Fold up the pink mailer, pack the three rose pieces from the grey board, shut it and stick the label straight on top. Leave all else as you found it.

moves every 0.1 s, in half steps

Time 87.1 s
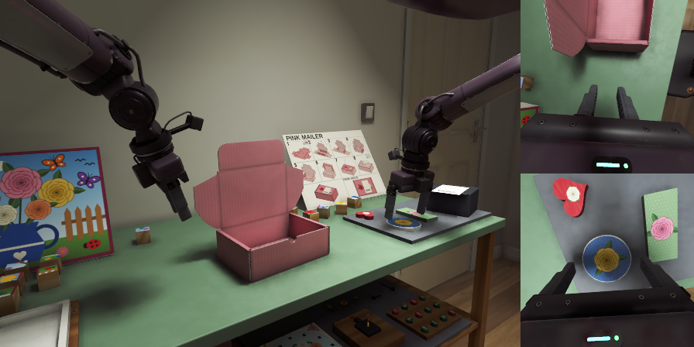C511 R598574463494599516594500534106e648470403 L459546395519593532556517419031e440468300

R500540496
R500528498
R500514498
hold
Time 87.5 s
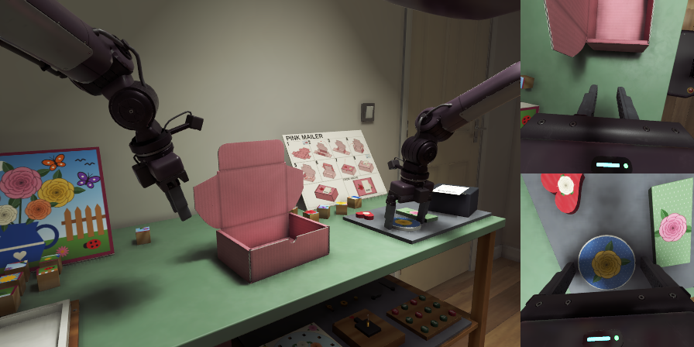C511 R597579463494599516594500535106e646473402 L459546395519593532556517419031e440468300

hold
R502498498502500500469
hold
hold
hold
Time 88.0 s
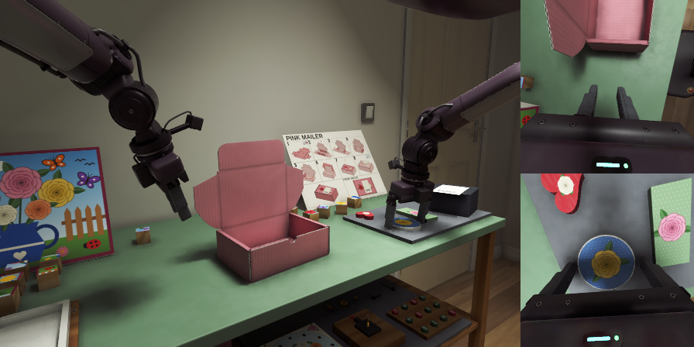C511 R598579463494598517594500535106e646473402 L459546395519593532556517419031e440468300

hold
hold
hold
hold
R500496498
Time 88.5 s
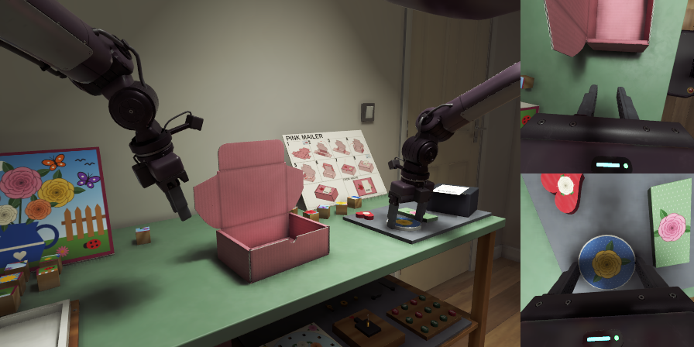C511 R598579463494598517594500535087e646473402 L459546395519593532556517419031e440468300

R500484498
R500470498
R500446498
R494424494500498500500
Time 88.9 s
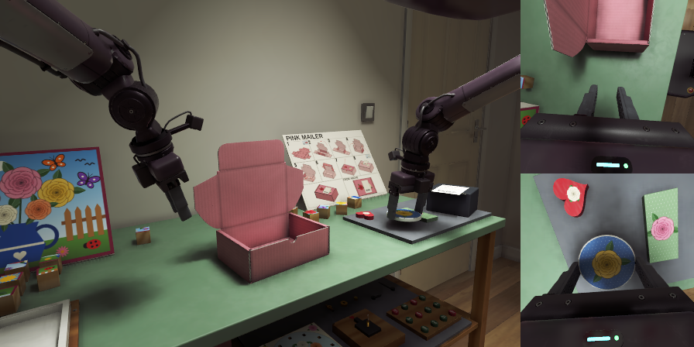C511 R597570463494598517594500535087e649470402 L459546395519593532556517419031e440468300

R477416487498496500500
R457422478498494500500
R433446469500492500500
R414472462500492500500
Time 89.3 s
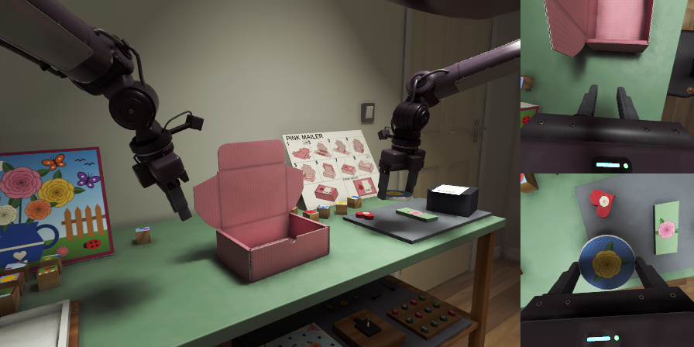C511 R586557458493598516592500539087e650466404 L459546395519593532556517419031e440468300

R406492458500490500500
R404496458500490500500
R406498456500490500500e441538515
R406498458500488500500
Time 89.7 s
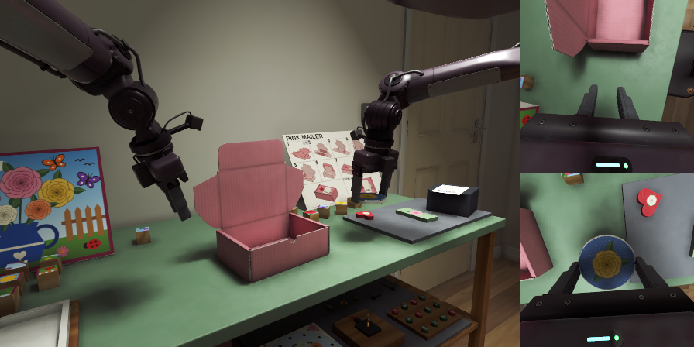C511 R565556449492598515589500546087e640475406 L459546395519593532556517419031e440468300

R406500460500488500500
R406500460500490500500
R404500460500492500500
R404500462500492502500
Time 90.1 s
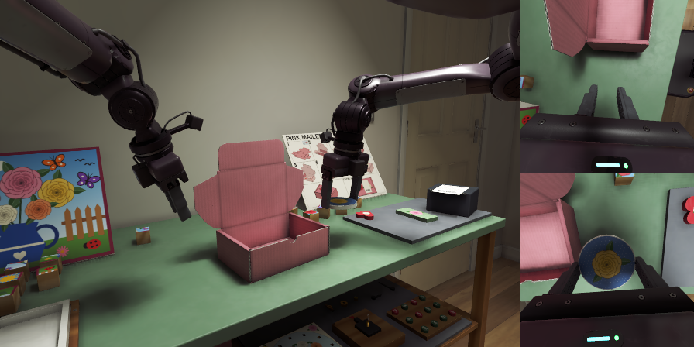C511 R543556440491599515585500553087e624483408 L459546395519593532556517419031e440468300

R406500462500494500500
R406500464500496500500
R406500464
R406502464
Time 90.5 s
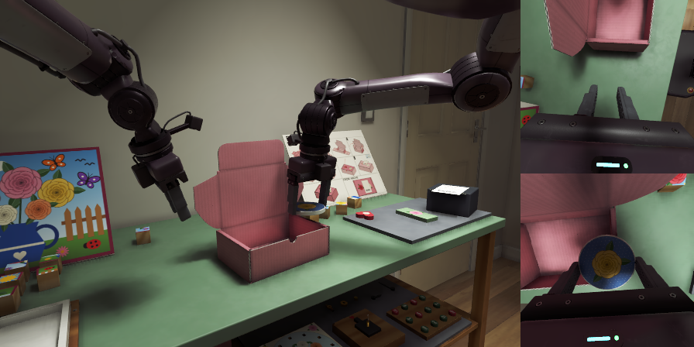C511 R522557433491599514583500555087e605487408 L459546395519593532556517419031e440468300

R414506468
R427510475
R451514486
R476516497
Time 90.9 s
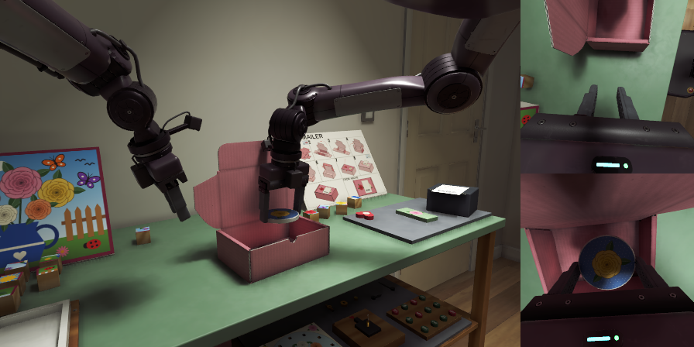C511 R507560428491599514583500555087e591488406 L458546395519593532556517419031e440468300

R492512500
hold
hold
hold
hold
